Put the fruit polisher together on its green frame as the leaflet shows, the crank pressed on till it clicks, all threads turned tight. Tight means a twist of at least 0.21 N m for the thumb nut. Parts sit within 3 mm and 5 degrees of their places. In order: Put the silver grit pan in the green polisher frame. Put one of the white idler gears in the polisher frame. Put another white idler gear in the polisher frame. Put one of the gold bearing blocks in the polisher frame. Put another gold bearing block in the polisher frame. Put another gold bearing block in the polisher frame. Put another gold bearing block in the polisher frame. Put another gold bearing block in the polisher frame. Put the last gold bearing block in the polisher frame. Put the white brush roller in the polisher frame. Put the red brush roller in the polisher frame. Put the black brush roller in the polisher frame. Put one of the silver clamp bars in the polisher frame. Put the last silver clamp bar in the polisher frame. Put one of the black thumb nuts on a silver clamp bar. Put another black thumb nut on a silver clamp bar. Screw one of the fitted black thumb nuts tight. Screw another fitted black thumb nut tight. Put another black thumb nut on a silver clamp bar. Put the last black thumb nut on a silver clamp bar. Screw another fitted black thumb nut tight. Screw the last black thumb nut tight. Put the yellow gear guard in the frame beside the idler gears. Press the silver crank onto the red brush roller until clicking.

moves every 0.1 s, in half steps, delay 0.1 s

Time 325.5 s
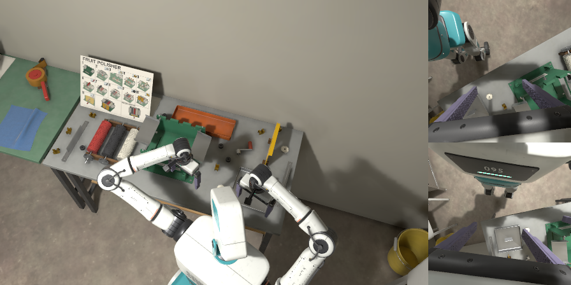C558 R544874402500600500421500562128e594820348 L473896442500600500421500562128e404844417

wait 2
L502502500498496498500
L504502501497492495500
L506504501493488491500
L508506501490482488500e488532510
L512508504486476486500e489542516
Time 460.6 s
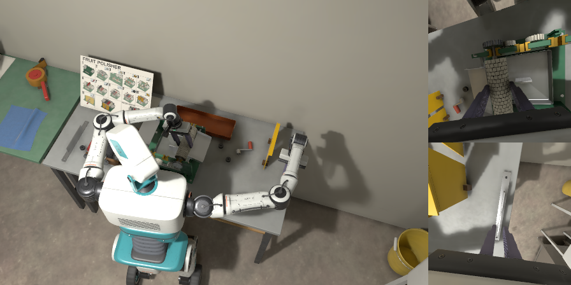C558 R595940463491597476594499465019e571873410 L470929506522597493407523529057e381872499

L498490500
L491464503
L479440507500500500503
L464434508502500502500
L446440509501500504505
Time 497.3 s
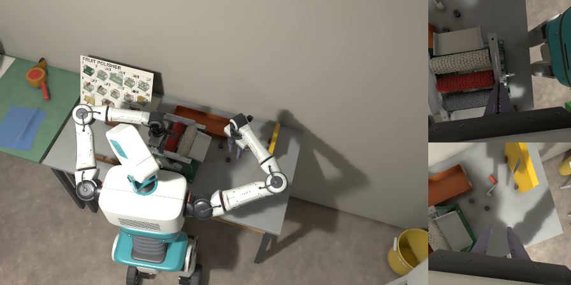C558 R531909482500600500565500424041e567856418 L442916489499600500469500405003e368843490

hold
L500500500
L500504500
L502508500
L502510500
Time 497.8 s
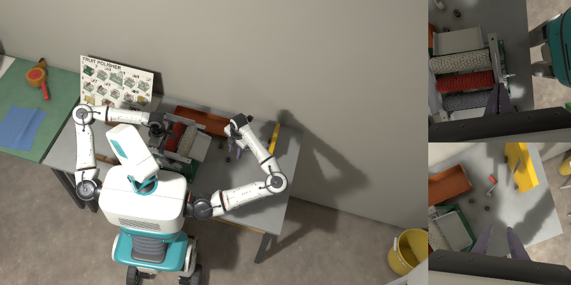C558 R531909482500600500565500424041e567856418 L442917489500600500470500405003e368843490

L500512500
L500512500
L500510500
L500510500
L500510500
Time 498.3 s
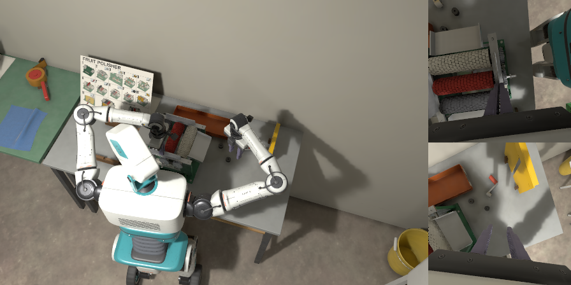C558 R531909482500600500565500424041e567856418 L442920489499600500470500405003e368844490

L500510500
L500510500
L500508500
hold
R500500500500498500500
hold
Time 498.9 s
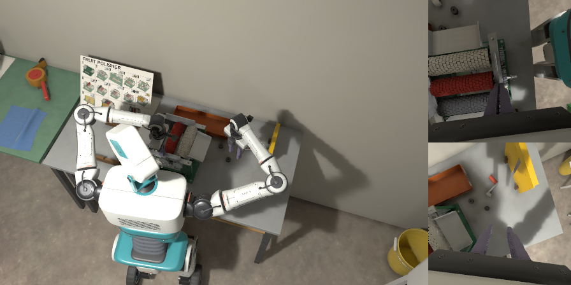C558 R531909482500600500565500424041e567856418 L442922489500600500470500405003e368845491

L500500500
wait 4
L500500500500500500510
hold
hold
hold
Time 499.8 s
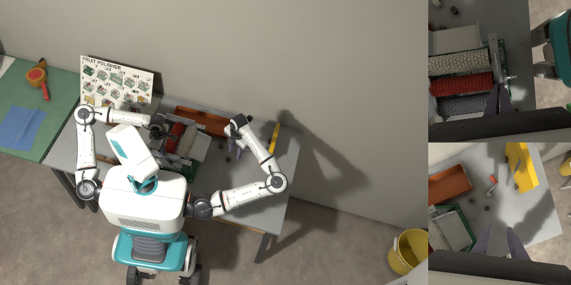C558 R531909482500600500566500425041e567856418 L442922489500600500470500405013e368845491

R497502506500494500500 L500484500
R494502513500484500500 L498454500500498500500
R491506521500474500500 L489438504500492500500
R488514524500468500500 L474442510500480500500
R487520528500464500500 L463458514500470500507
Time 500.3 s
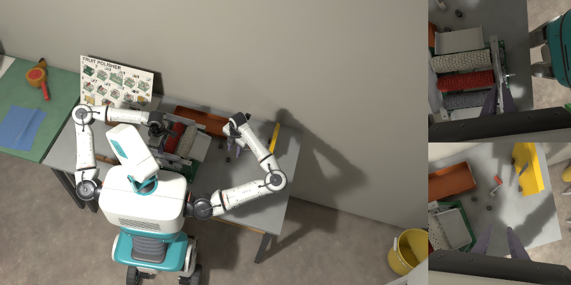C558 R529910484500600500574500433041e566855420 L441914489500600500472500404013e366842489

R487522528500464500500 L457476515500464500500
R487524528500464500500 L455490515500462500514
R487526528502464500500 L453498517500462500500
R487526528502464500500 L453502517500464500507e460494483
R487528528500464500500 L455504517500464502500
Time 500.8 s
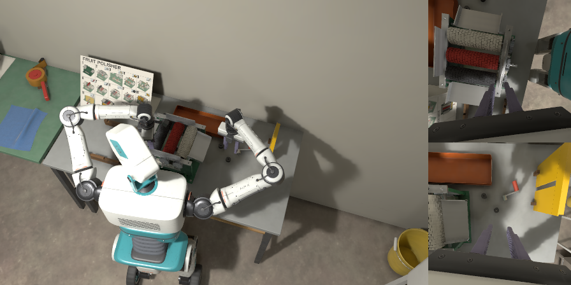C558 R526916492501600500592499462041e564855428 L430908493500600501505500400027e355840485

R487528528500464500500e490498525 L455506515500462502507
R487528528500464500500 L453510515500462500500
R487526528500464500500 L453510515500462500500
R485528528502464500500 L453512515500462500500
R487528528502464500500 L453512515500464500500
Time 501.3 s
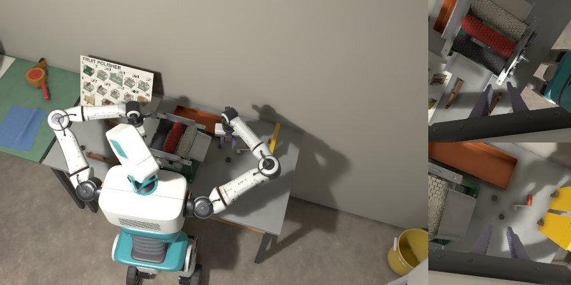C558 R522924500501600499600499499041e560856437 L416910498500600500543500410041e341841480

R488528526500464500500 L453512515500464500500
R487528528500464500500 L453514515500462502500
R487530528500464500500 L455514515500462502500
R487530528502464500500 L455514513500462500500
R487530528502464502500 L453514513500464500500e467508478
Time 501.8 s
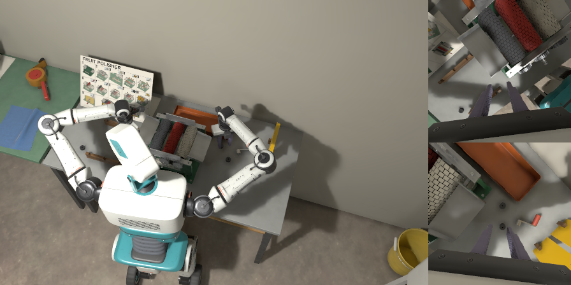C558 R519932507501600499595499530041e557858444 L404913502500600500570500428041e333844477

R487530528500464502500 L451514512500464500500
R487530528500464500500e481506527 L453514515500462502500
R488532526500464500500 L453516515500462502500
R488532526502466500500 L453514513500462500500
R488532524502468500500 L454514511500462500500
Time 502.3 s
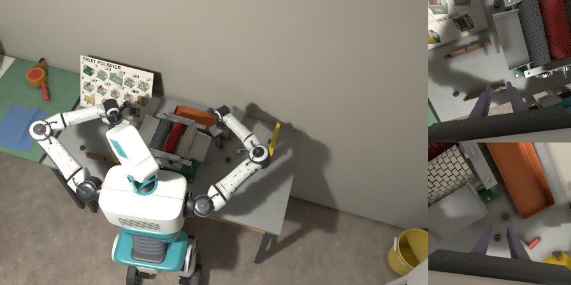C558 R515940515500600499579500561041e552861451 L391917505500600500590500457041e325847471

R488528522500472500500 L454514511500464500500
R491526519500476500500 L453514513500464502500
R493526515502482500500 L453514513500462502500
R496520510502488500500 L454514511500462500500
L453514513502462500500e478512476
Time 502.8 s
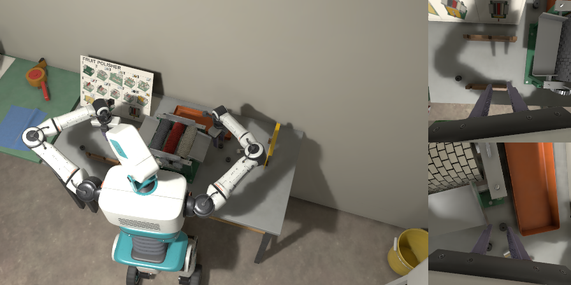C558 R512948521500600500562500579041e549866457 L379921508500600499600500492041e317852465

R500502500 L453514513500462502500
L454514511500464502500
L454516511500464500500e479530482
L452516510500462500500e479534482
L452516510500462500500
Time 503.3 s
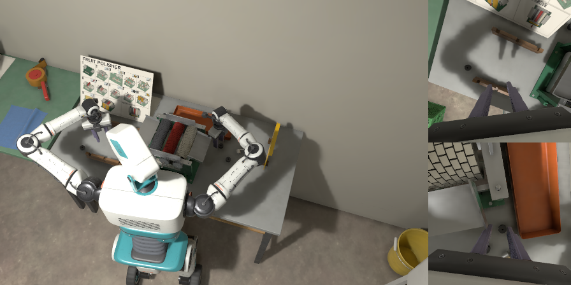C558 R512950521500600500560500580041e548866457 L364926512501600500595499531041e310860459

L454514511500464502500
L454516509500464502500
L454518509500462500500
L454520509500462500500
L452522510500462502500
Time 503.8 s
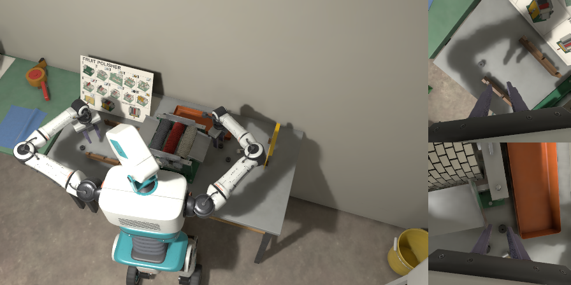C558 R512949521500600500560500580041e549866457 L353930514501600500580499560041e307864455

L452524510500462502500
L454526509502464500500
L454528509502464500500
L454532509500464500500
L458538507500466500500
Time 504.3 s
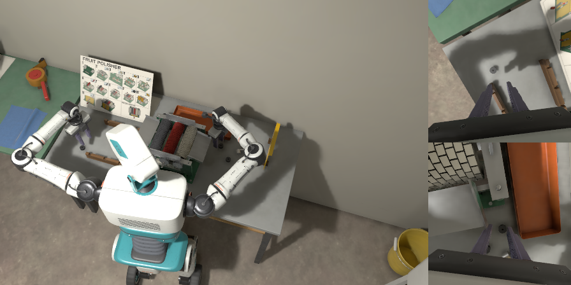C558 R512949521500600500560500580041e549866457 L340937516501600500554499584041e304869450

L463542506500470502500
L471544503500476502500e496518497
L481544503500486500500
L489532502500494500500
L498514502
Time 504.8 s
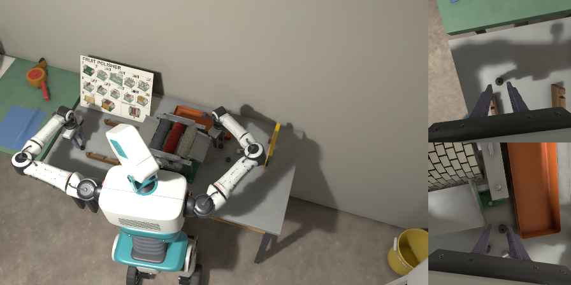C558 R512949521500600500560500580041e549866457 L331948518501600499532500595041e303874449

hold
hold
hold
R502500500500488500500
R504500501500476500500
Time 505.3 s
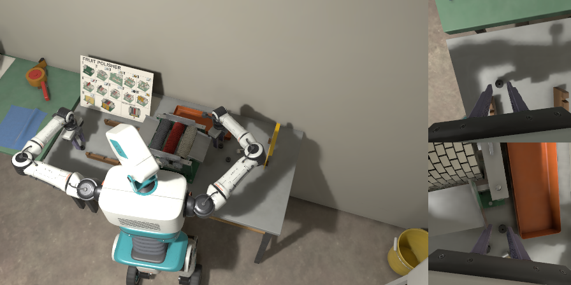C558 R512949521500600500560500580041e548866457 L330950518501600499531500595041e303874449

R506500501500470500500
R508498503500468500500
R508498503500466500500
R506500501500464500500
R506500501500464500500
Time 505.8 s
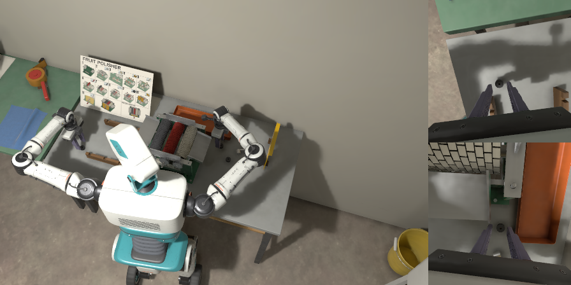C558 R514949521500600500533500595041e549867456 L331950518501600500531500595041e303874449

R506500501500466500500
R506500501500470500500
R504500501498474500500
R504500501498478500500
R502500500500484500500
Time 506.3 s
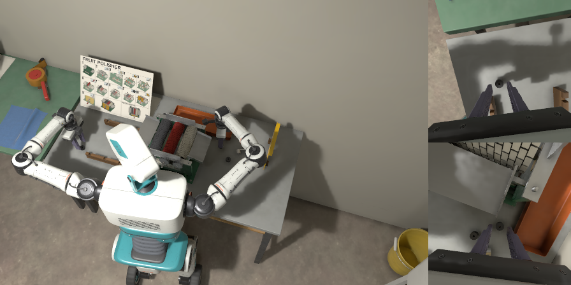C558 R515949522500600500506500600041e550868456 L331950518501600500531500595041e303874449

R502500500500492500500
R500500500500496500500
hold
hold
R500522500e497504504
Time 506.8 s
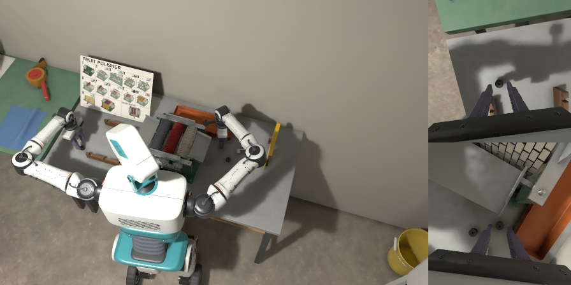C558 R516949522500600500497500600041e550868456 L331950518501600500531500595041e303874449

R500544500500502500500e497510504
R500548500
R500536502500500500460
R500520500
R500508500
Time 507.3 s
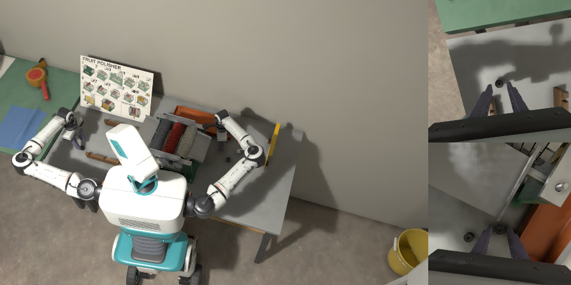C558 R516958522500600499498501600041e549871458 L331950518501600500531500595041e303874449

hold
hold
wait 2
R500468500
R500432500
R496406501500496500500
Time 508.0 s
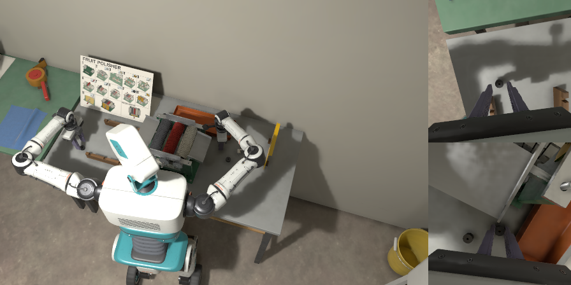C558 R516954522500600500498500600025e549869457 L331950518501600499531500595041e303874449

R487398504500490500500
R478396509500482498500
R469400513498476498500
R463418516498470500500e466462519
R457438517500464500500
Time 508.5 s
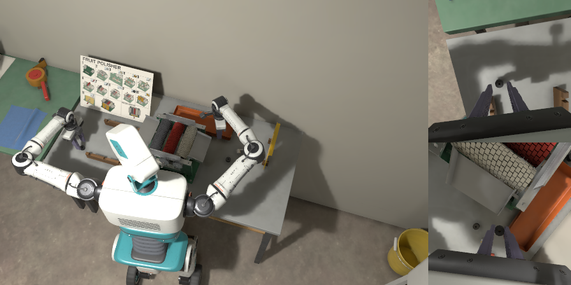C558 R511930524501600500486500599025e546860457 L331950518501600500531500595041e303874449

R457458517500462500500
R454474519500462500500
R456482519500464500500
R457486517500464500500
R461494516500468500500
